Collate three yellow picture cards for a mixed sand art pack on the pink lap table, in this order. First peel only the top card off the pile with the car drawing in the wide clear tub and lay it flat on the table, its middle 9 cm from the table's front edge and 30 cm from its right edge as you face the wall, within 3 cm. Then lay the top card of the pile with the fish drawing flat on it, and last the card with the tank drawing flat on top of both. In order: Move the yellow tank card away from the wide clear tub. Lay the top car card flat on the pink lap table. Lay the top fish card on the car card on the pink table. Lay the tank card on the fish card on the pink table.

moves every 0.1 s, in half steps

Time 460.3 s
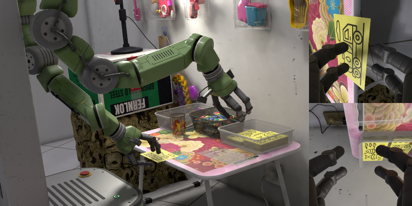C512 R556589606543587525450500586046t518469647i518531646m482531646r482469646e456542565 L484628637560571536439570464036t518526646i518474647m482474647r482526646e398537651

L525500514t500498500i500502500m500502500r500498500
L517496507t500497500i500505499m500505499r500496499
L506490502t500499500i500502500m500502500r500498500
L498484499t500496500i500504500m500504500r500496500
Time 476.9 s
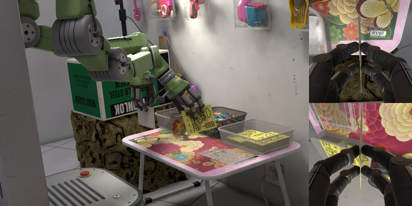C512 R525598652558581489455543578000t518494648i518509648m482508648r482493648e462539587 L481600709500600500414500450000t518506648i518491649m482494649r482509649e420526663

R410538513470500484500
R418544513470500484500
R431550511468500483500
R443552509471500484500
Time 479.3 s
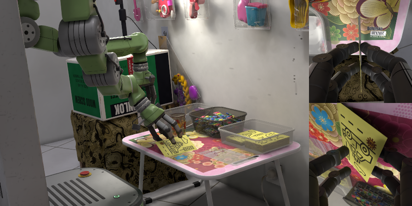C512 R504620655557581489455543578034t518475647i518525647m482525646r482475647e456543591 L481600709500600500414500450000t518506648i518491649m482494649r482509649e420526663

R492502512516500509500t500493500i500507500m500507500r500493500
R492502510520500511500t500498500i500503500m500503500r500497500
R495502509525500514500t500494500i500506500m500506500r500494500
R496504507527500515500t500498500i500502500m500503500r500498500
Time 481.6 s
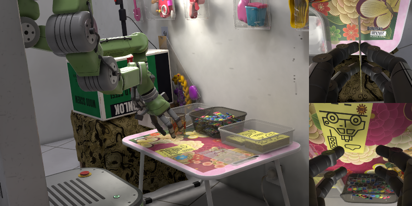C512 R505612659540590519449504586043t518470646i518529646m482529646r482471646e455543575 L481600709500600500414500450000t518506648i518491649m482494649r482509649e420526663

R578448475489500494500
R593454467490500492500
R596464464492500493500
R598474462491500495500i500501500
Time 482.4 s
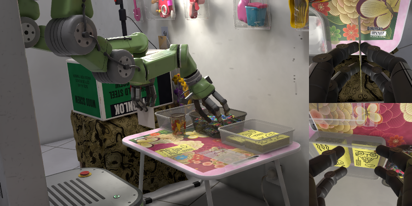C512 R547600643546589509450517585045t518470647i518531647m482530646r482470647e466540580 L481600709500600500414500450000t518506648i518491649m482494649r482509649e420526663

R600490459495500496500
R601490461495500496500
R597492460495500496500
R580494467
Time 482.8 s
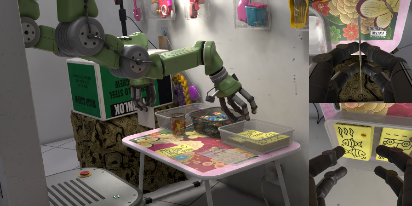C512 R568598634547588506450521584045t518469647i518531647m482530646r482470647e477538583 L481600709500600500414500450000t518506648i518491649m482494649r482509649e420526663

R558496477497502497500
R529496488
hold
R498498499
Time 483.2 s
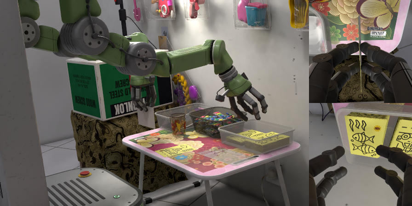C512 R574598632548588504451523584045t518470647i518531647m482530646r482470647e481536585 L481600709500600500414500450000t518506648i518491649m482494649r482509649e420526663

hold
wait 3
R499498502
hold
hold
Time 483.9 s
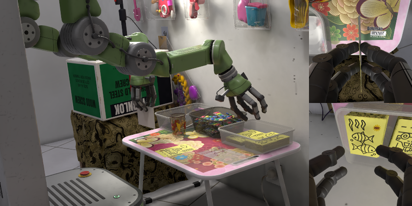C512 R574598633548588504451523584045t518470647i518531647m482530646r482470647e481536585 L481600709500600500414500450000t518506648i518491649m482494649r482509649e420526663

hold
R520516498t500496500i500503500m500504500r500496500
R539536498t500497500m500503500r500497500
R541546505498502499500t500495500i500505500m500505500r500495500
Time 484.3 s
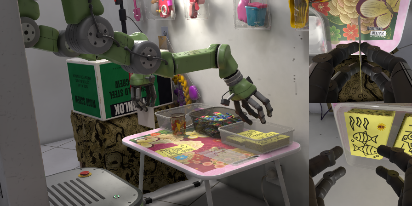C512 R579603633548588504451523584050t518467647i518533647m482533646r482467647e485536586 L481600709500600500414500450000t518506648i518491649m482494649r482509649e420526663

R534546511497502497500t500498500i500503500m500503500r500497500
R524542510497500497500t500497500i500503500m500504500r500496500
R513534504497500497500t500498500i500503500
R506524500t500497500m500503500r500497500
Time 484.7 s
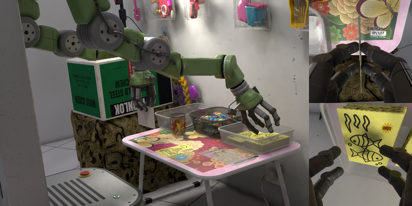C512 R584611634549587502452525584056t518464647i518536647m482536646r482464646e492535591 L481600709500600500414500450000t518506648i518491649m482494649r482509649e420526662

R501516498
R499508497
R498504499t500498500i500502500m500502500r500498500
R495504503498500499500
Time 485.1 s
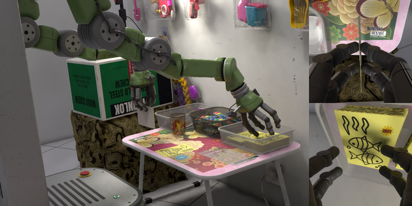C512 R584613634550587501452526584060t518462646i518538647m482538646r482462646e492535592 L481600709500600500414500450000t518506648i518491649m482494649r482509649e420526663

R490502505496500499500t500497500i500503500m500503500r500497500
R489500507497500497500t501497500i500503500r500497500
R489498507497500497500t501497500i500503500m500503500r500497500
R494496506t500496500i500506500m500504500r500496500
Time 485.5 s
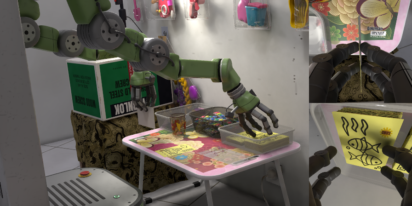C512 R582613636551586499453530583067t519457646i518540646m482541646r482459646e491535593 L481600709500600500414500450000t518506648i518491649m482494649r482509649e420526663

R496498505496500499500t500498500r500497500
R497500503t500496500i500508500m500505500r500495500
R497502501t500498500m500503500r500497500
R498504499504500501500i500506500
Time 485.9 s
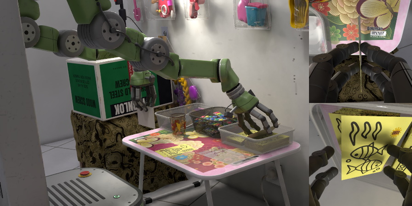C512 R582614636551586498453531583078t519454646i518548647m482546646r482454647e491535594 L481600709500600500414500450000t518506648i518491649m482494649r482509649e420526663

R498504499508500502500t500501500i500501500m500499500r500501500
R498508499511500506500i500497500m500499500r500501500
R500508500513500506500t500503500i500497500m500497500r500503500
R501508498514500509500i500495500
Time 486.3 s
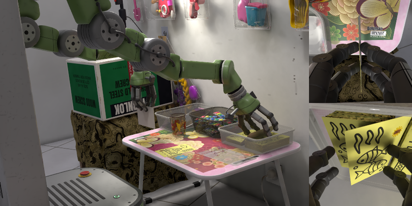C512 R581616637549587503452523585076t519455646i518547647m482545646r482455647e492535592 L481600709500600500414500450000t518506648i518491649m482494649r482509649e420526663

R499508497514500509500t500503500i500496500m500495500r500505500
R500504500509498505500t500505500i500492500m500492500r500508500
Rt500501500i500498500m500498500r500502500
R500498500502500501500t500499500m500503500r500498500
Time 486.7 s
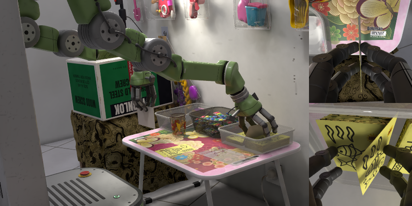C512 R581617637545589509451516586067t519459646i518542647m482539646r482461647e493535590 L481600709500600500414500450000t518506648i518491649m482494649r482509649e420526663

hold
Ri500501500r500497500
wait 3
R499498497
hold
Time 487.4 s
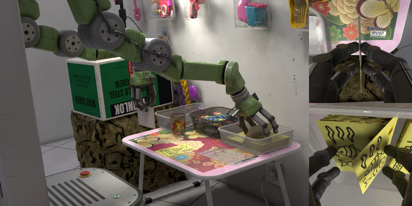C512 R581617637545589510451515586070t519457646i518543647m482543646r482458647e493535590 L481600709500600500414500450000t518506648i518491649m482494649r482509649e420526662

hold
hold
R497500501t500503500i500497500m500497500r500503500
R496500505t500504500i500494500m500494500r500506500
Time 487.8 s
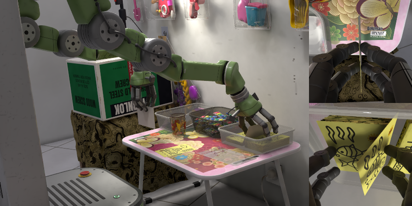C512 R581617637545589510451515586069t519458646i518543647m482543646r482458647e492535590 L481600709500600500414500450000t518506648i518491649m482494649r482509649e420526663

R496498507t500502500i500498500m500498500r500502500
R496498507499500497500t500505500i500495500m500495500r500505500
R496498507497500497500t500505500i500495500m500495500r500505500
R494498506495500496500
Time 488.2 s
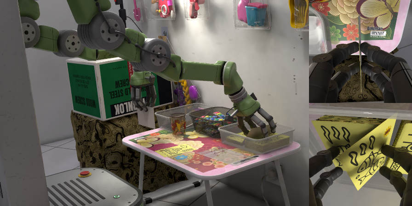C512 R580617638546588509451517586058t519463647i518538647m482537646r482463647e492535591 L481600709500600500414500450000t518506648i518491649m482494649r482509649e420526662

R496498507t500505500i500495500m500495500r500505500
R496500507496500499500t500505500i500495500m500495500r500505500
R496498507495500496500t500505500i500495500m500495500r500505500
R494498506495500496500t500505500i500493500m500495500r500505500
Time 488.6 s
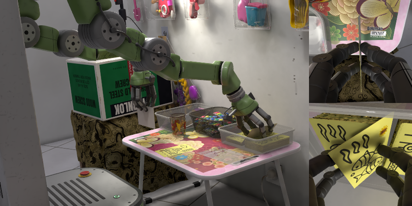C512 R580617640548588506451521585047t519469647i518532647m482532646r482469647e492535593 L481600709500600500414500450000t518506648i518491649m482494649r482509649e420526662

R494498506t500505500i500495500m500495500r500505500
R496498507t500505500i500493500m500493500r500505500
R496496505502500501500t500505500m500495500r500505500
R496496505503500503500t500505500i500495500m500494500r500505500
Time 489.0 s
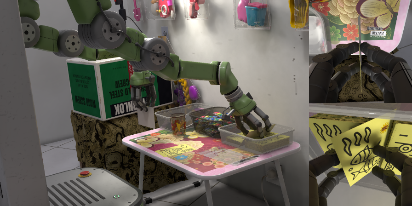C512 R579617641548588505452522585034t519475647i518525647m482525646r482475647e491535594 L481600709500600500414500450000t518506648i518491649m482494649r482509649e420526662

R496496505503500503500t500505500i500495500m500495500r500505500
R496496505506500502500t500505500i500493500m500493500r500507500
R494494504508500502500t500505500i500495500m500495500r500505500
R495494503509500505500t500505500i500495500m500495500r500505500
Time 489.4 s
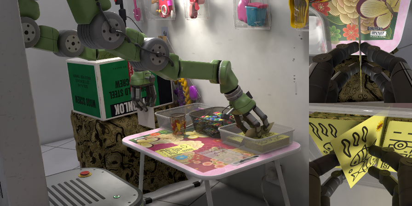C512 R578616642546588508451518586021t519482646i518519647m482519646r482481647e491535593 L481600709500600500414500450000t518506648i518491649m482494649r482509649e420526662

R497492503510500508500t500505500i500495500m500495500r500505500
R499488502512500508500t500503499i500495499m500496499r500505499
R500484500513500506500t500501500i500498500m500499500r500502500
R498482499511500506500t500502499i500497499m500497499r500503499
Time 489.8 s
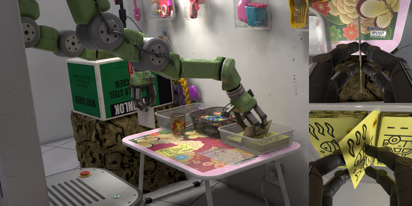C512 R578614643542590516451508587012t519486646i518514646m482514646r482486646e491535591 L481600709500600500414500450000t518506648i518491649m482494649r482509649e420526663

R498486499t500504499i500494498m500494498r500506498
R500490500t499500500i500499500m500499500r500501500
Rt500503499i500495498m500496498r500505498
Rt500498501i500503501m500503501r500497501
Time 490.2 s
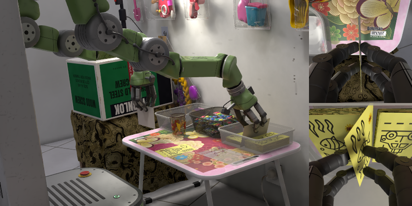C512 R577612643540590518450505587007t518488646i518511645m482511645r482489645e491535590 L481600709500600500414500450000t518506648i518491649m482494649r482509649e420526663

Rt500500501i500500501m500500501r500500501
Rt500502501i500499502m500499502r500501502
Rt500504501i500497501r500503501
Rt500505500i500495500m500496500r500505500
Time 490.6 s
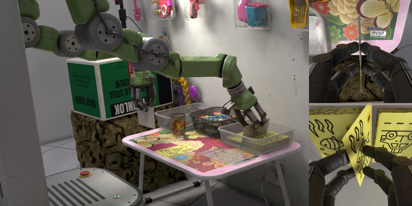C512 R577612643540590518450505587004t518490647i518510647m482511647r482490647e491535590 L481600709500600500414500450000t518506648i518491649m482494649r482509649e420526663

Rt500505500i500494500m500495500r500505500
Rt500505500i500495500m500495500r500505500
Rt500506500i500494499m500495500r500506500
R499500497t500507499i500492499m500493499r500507499
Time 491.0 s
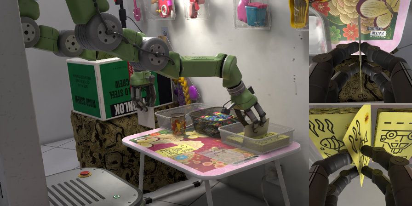C512 R578612643540590518450505587000t518492648i518508648m482508648r482493648e491535590 L481600709500600500414500450000t518506648i518491649m482494649r482509649e420526663

Rt500502499i500496499m500492499
Rt500505498i500493497m500494498
Rt500510495i500487494m500489494r500512494
hold
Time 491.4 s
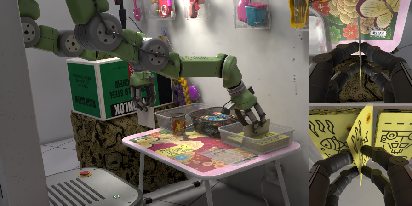C512 R577612643540590518451505587000t518493648i518508649m482508648r482493648e491535590 L481600709500600500414500450000t518506648i518491649m482494649r482509649e420526663

R500496500t500510496m500489495
R499484502502500501500
R497468501504500501500r500511495
R496448499505500504500
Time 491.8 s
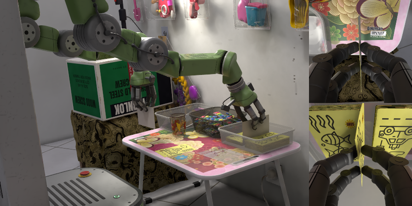C512 R577608643540590519450503587000t518494648i518508649m482508648r482494648e490534589 L481600709500600500414500450000t518506648i518491649m482494649r482509649e420526663

R492436493507500504500
R480428485
R467434479
R476458484
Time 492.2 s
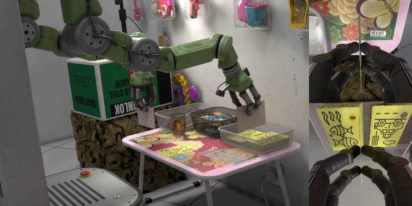C512 R572594640539590522450500587000t518494648i518508649m482508648r482494648e485534585 L481600709500600500414500450000t518506648i518491649m482494649r482509649e420526663

hold
hold
hold
R498498499
hold
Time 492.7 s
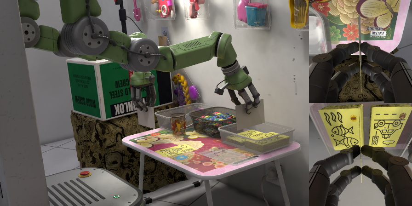C512 R572594640538590522450500587000t518494648i518508649m482508648r482494648e484534584 L481600709500600500414500450000t518506648i518491649m482494649r482509649e420526663

R485498501504500501500
R461498504509502505500
R435498506515502507500
R413498508520502509500
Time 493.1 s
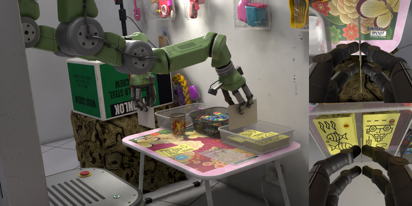C512 R564593641536589527451494587000t518494648i518508649m482508648r482494648e478536581 L481600709500600500414500450000t518506648i518491649m482494649r482509649e420526663

R401502508524502512500
R396506508525504514500
R398510509527504515500
R398516509527504513500
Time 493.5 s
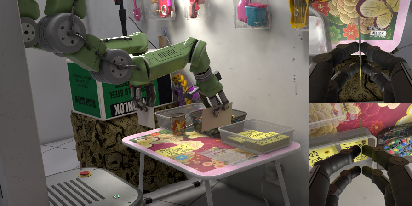C512 R543594643529586541455474586000t518494648i518508649m482508648r482494648e463539571 L481600709500600500414500450000t518506648i518491649m482494649r482509649e420526663

R398522509529504514500
R400528510530504516500
R407534508532504517500
R416540506532504517500
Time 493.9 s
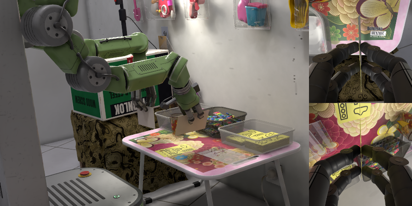C512 R522600646522578558462452579000t518494648i518508649m482508648r482493648e449541561 L481600709500600500414500450000t518506648i518491649m482494649r482509649e420526663

R427546506534502517500
R437550505535502516500
R453554502527504513500
R468552500515502507500
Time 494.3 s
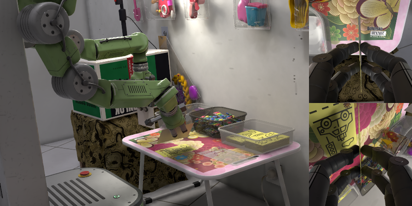C512 R508610647515565574471431567000t519494648i518508649m482508648r482493648e442545555 L481600709500600500414500450000t518506648i518491649m482494649r482509649e420526663

R483542501506500502500
R492530499502500501500
R496516499t500508496i500489495m500490496r500510496
R498506499t500501497i500496496m500497497r500503497
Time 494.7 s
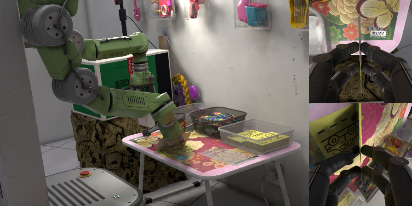C512 R506617648515563576472429565000t519494648i518508649m482508648r482493648e442547555 L481600709500600500414500450000t518506648i518491649m482494649r482509649e420526663

Rt500495498i500503498m500504498r500495498
R500500500t500492499i500506499m500506499r500492499
Rt500492500i500507500m500507500r500492500
Rt500496500i500505500m500504500
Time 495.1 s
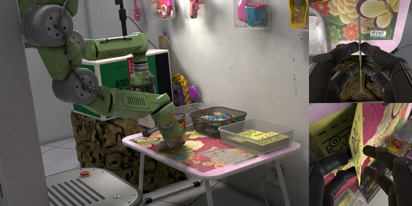C512 R506617648515564576472429565010t519486647i518513647m482513646r482487647e442547555 L481600709500600500414500450000t518506648i518491649m482494649r482509649e420526663

Ri500502500m500502500r500498500
hold
R497500501496500499500t500497500i500503500m500504500r500497500
R496500505489500494500
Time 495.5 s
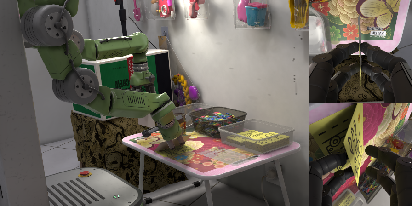C512 R506618648515565574471431566016t519484646i518516647m482516646r482484647e442547555 L481600709500600500414500450000t518506648i518491649m482494649r482509649e420526663

R496500505482500492500t500495500i500506500m500506500r500495500
R496504505474500489500t500495500i500505500r500495500
R499506504471500486500t500495500i500505500m500505500r500495500
R498506506471500486500t500495500i500506500m500505500r500494500
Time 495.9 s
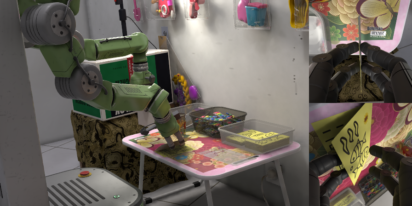C512 R505619649521576561466447578028t519478646i518521647m482522646r482478647e445544555 L481600709500600500414500450000t518506648i518491649m482494649r482509649e420526663

R500508500474500489500t500496500m500505500
R502506492480500491500t500495500i500506500m500506500r500494500
R504504487483500493500t500496500
R506502487482500492500t500495500i500505500m500505500r500495500
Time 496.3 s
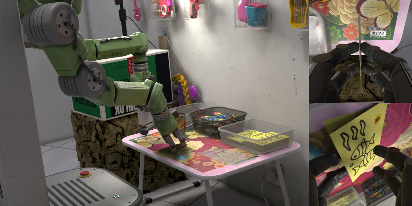C512 R506621647526583549463462585039t519472646i518527647m482528646r482472647e447543557 L481600709500600500414500450000t518506648i518491649m482494649r482509649e420526663

R504502489478500491500t500496500i500504500m500504500r500496500
R503504490472500489500t500496500i500504500m500504500r500496500
R502502492471500486500t500497500i500504500m500503500r500497500
R504498493471500486500
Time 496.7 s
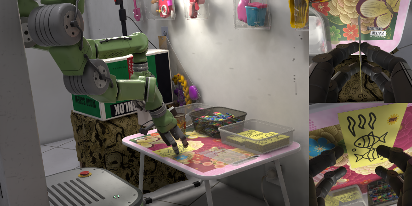C512 R507622645533588535461480590047t519468646i518532647m482531646r482469647e450543560 L481600709500600500414500450000t518506648i518491649m482494649r482509649e420526663

R503492490471500486500
R502476492474500489500m500501500r500499500
R502474494482500492500
R501484498
